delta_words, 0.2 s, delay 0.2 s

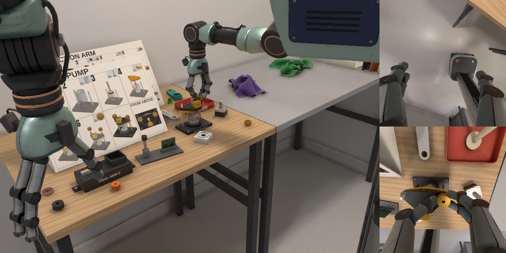R 12 472 1206, 0 100 -1, 74 1 68, 17, tips 0 -18 145, 12 16 146, -12 17 146. L -205 320 421, 0 100 0, 45 0 89, 126, tips 0 75 145, 12 -74 147, -12 -74 147. Base. Camera 586, -2 45 90, 100 5 0

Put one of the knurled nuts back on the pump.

R up 2 away 1 cw 52 close 15t500510496i500494498m500491497 L right 0 B500500500
